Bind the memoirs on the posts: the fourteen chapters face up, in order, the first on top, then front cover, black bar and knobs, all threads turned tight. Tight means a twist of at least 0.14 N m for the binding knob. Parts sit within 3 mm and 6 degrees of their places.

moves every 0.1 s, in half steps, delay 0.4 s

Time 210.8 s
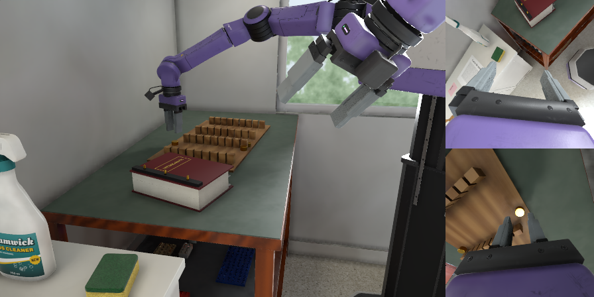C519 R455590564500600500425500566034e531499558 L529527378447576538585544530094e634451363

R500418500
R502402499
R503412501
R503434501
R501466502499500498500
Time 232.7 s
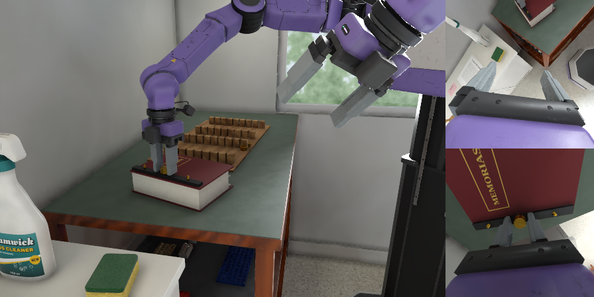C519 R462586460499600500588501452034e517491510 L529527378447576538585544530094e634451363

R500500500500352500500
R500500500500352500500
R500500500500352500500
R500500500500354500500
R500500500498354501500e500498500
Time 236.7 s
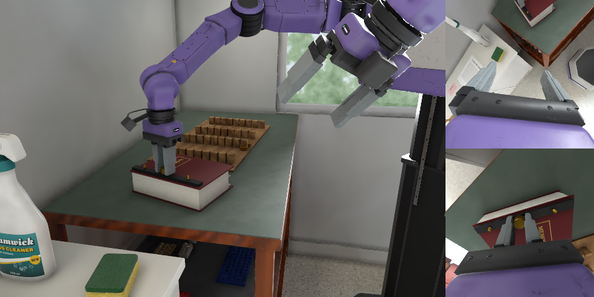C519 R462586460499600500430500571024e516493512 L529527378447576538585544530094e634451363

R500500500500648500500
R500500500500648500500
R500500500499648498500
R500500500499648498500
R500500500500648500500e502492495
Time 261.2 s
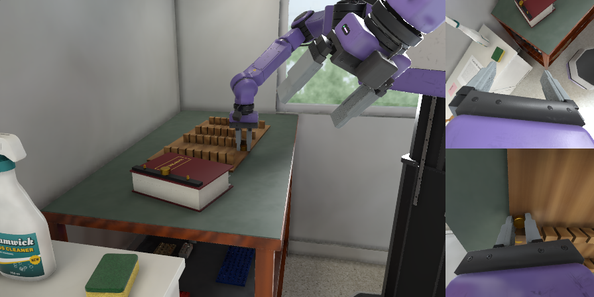C519 R517603546500600500401500513024e576503586 L529527378447576538585544530094e634451363

R416442408500452500500
R399456392500444500500
R392462386500442500500
R391464385500440500500
R393464384498440501500
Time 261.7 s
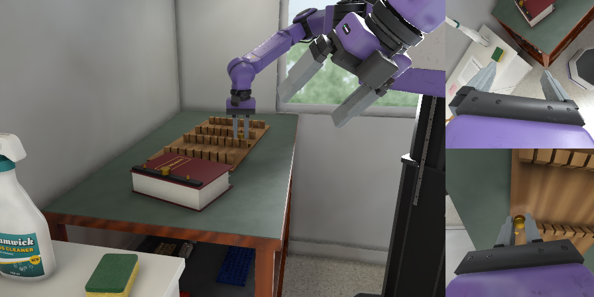C519 R513589540499600500400499504024e575500586 L529527378447576538585544530094e634451363

R392468382498438501500
R390474383498440501500
R387482382499438503500
R387486382499438503500
R387490382499438503500
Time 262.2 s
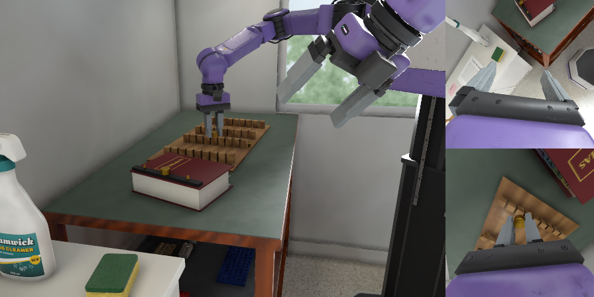C519 R490580516501600500408501461024e546500573 L529527378447576538585544530094e634451363

R391490385499440503500e435508347 Le500498500
R397492393499444503500
R411496406499450503500
R432498431499462503500
R455498455499476503500
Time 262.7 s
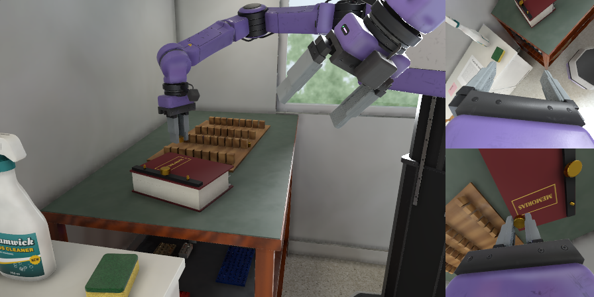C519 R465576490501600500436501423024e523497545 L529527378447576538585544530094e634451363

R477498480499488503500
hold
hold
hold
hold
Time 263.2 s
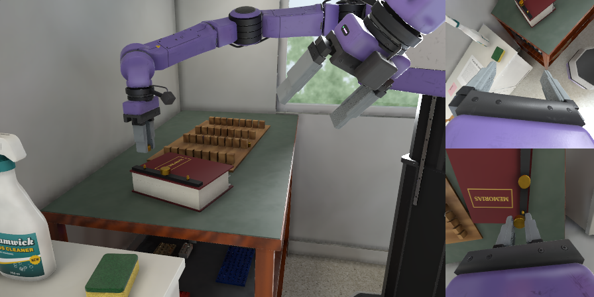C519 R448575470501600500466500406024e516500515 L529527377447576538585544530094e634451363

hold
hold
hold
hold
R500514500
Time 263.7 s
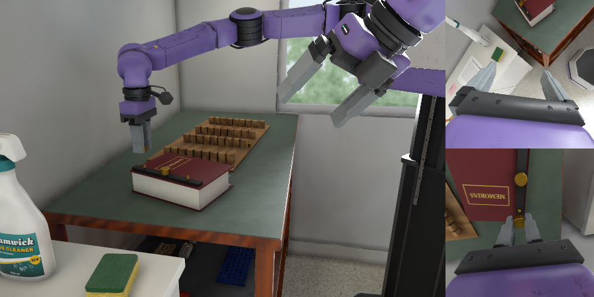C519 R446575470500600499468499405024e516501513 L529527378447576538585544530094e634451363

R502528499502500499500
R504542498
R504544498
R503540501
R501530502
R501520502
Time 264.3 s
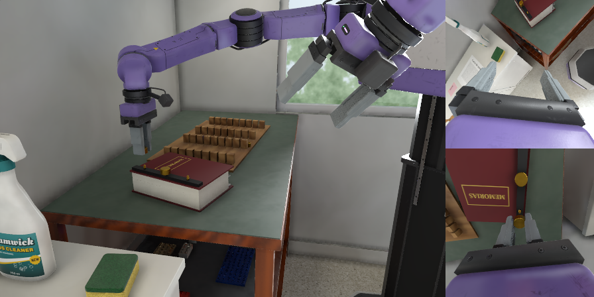C519 R447577470500600499468500405024e517502512 L529527378447576538585544530094e634451363

R500512500
R502508499
hold
hold
R502500499500550500500
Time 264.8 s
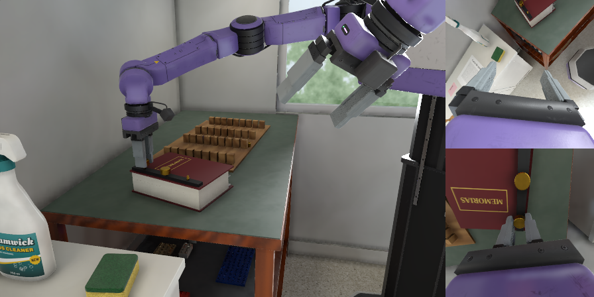C519 R447585470500600500468500405024e517506509 L529527378447576538585544530094e634451363

R502500499500600500500
R502500499500636500500
R502500499500644500500
R500500500500646500500
R500500500500648500500
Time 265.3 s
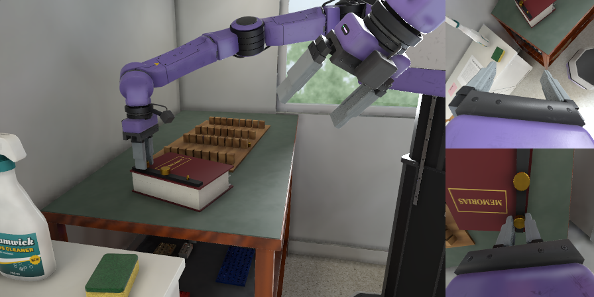C519 R447586470500600500462500407024e517507509 L529527378447576538585544530094e634451363

R500500500500648500500
R500500500500648500500
R502500499500648500500
R502500499500648500500
R502500499502648499500
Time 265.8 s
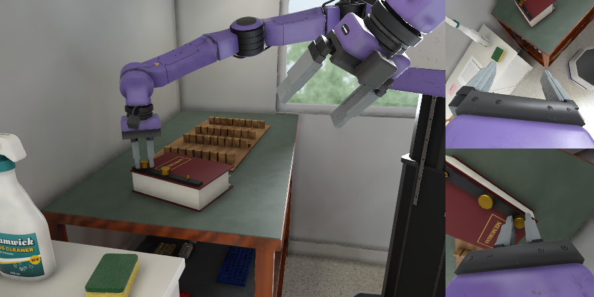C519 R447586470500600500401500488024e517507509 L529527378447576538585544530094e634451363

R502500499502648499500
R502500499500646500500
R502500499500646500500
R502500499500646500500
R502500499500648500500
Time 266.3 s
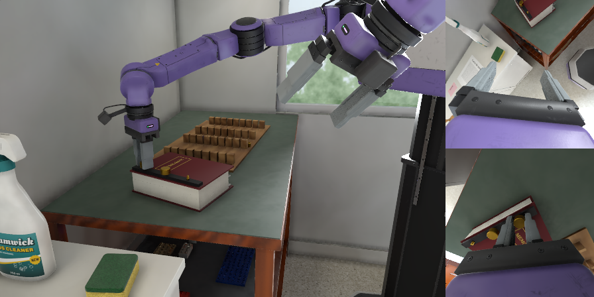C519 R447586470500600500446500584024e517507510 L529527378447576538585544530094e634451363

R502500499500648500500
R502500499500648500500
R502500499500648500500e501512502
R502500499500648500500
R502500499499648498500
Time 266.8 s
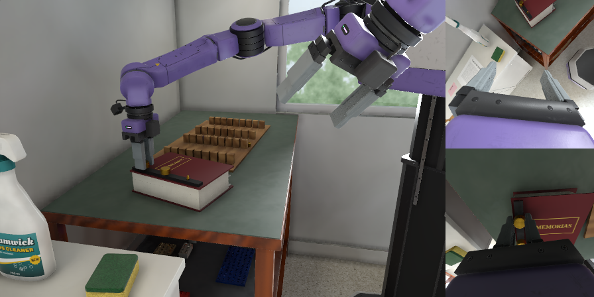C519 R447586470500600500552500585024e517508510 L529527378447576538585544530094e634451363

R502500499499648498500
R502500499500646500500
R502500499500638500500
R502500499500598500500
R502500499499544498510
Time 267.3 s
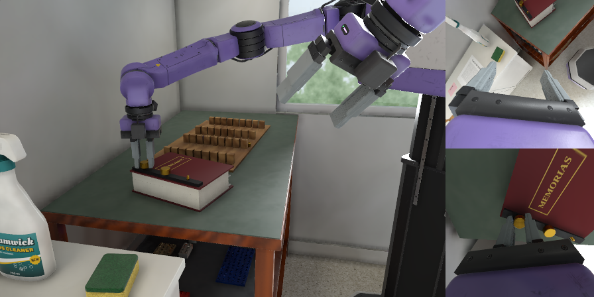C519 R447586470500600500600500490024e518509510 L529527378447576538585544530094e634450363

R502500499499466498500
R500500500500406500500
R498500501500368500500
R498500501500356500500
R498498501500352500500
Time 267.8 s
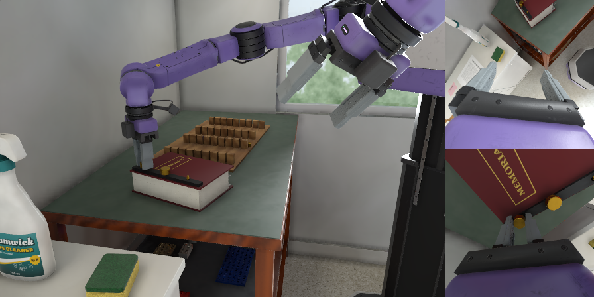C519 R447586469500600500558500418035e518510510 L529527378447576538585544530094e634451363

R502500499498352501500
R502500499498352501500
R500500500500352500500
R498500501500352500500
R500500500500354500500
